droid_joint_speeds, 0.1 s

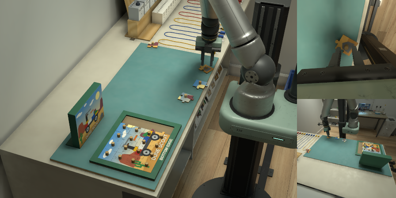R joints 106 35 -42 128 45 33 -13, -271 -243 51, 0 0 -100, -18 98 0, 27. Torso joints 515. Camera 1342 67 1115, -74 -27 -62, -34 94 -1

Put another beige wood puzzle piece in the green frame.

[0.11, 0.08, 0.14, 0.01, 0.14, -0.11, -0.12, 0.75, 0.000]
